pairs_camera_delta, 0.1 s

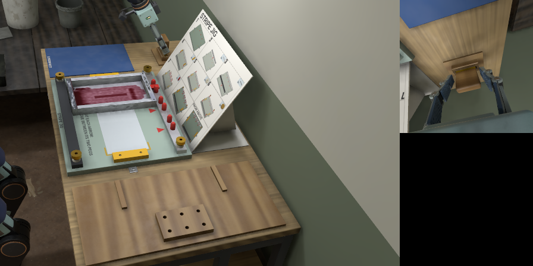R -145 -342 1786, 34 62 71, -32 -63 70, 76. Base. Camera 943, 12 -77 -63

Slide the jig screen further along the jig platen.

position x=+4 y=-27 z=-24 | base forward=+0 left=+0 turn_left=+0.0
